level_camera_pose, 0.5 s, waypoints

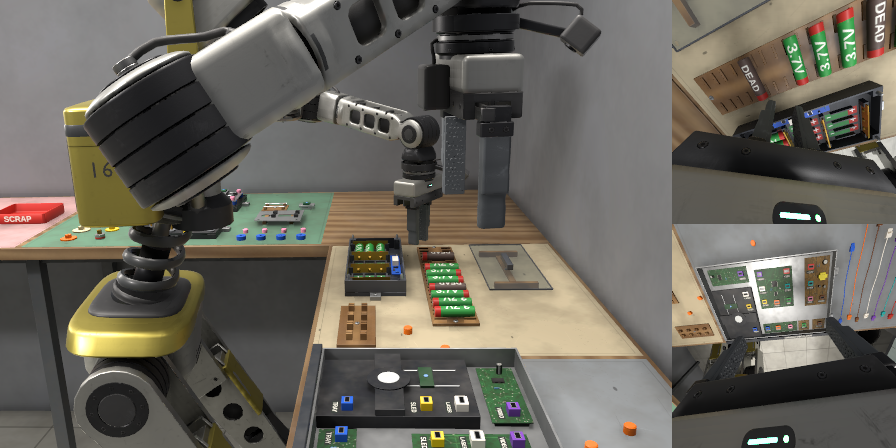R 114 134 548, 0 100 0, 7 0 -100, 110. L 153 379 1223, 0 100 0, -62 0 -79, 25. Base. Camera 449, -1 27 96, 100 3 0
R529533387500600500507500400110 L538595556500600500438500421025 B500500500

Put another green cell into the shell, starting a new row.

L549598546500600500494500400025
